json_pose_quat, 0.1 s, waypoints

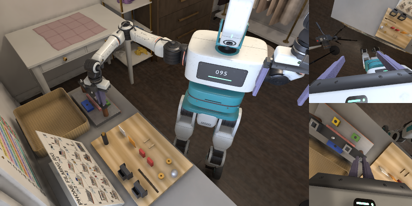R 230 -589 141, 0 0 -100, 3 100 0, 14. L 325 183 536, 0 0 -100, 0 -100 0, 128. Base. Camera 915 -40 1052, -63 -22 -75, -32 95 -1
{"right": {"position": [0.230, -0.589, 0.141], "rotation": [0.000, 0.016, 1.000, 0.001], "gripper": 0.014}, "left": {"position": [0.325, 0.183, 0.536], "rotation": [0.001, 1.000, 0.000, 0.000], "gripper": 0.128}, "base": [0.000, 0.000, 0.000]}

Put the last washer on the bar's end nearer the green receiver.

{"right": {"position": [0.230, -0.589, 0.139], "rotation": [0.000, 0.009, 1.000, -0.002], "gripper": 0.010}}
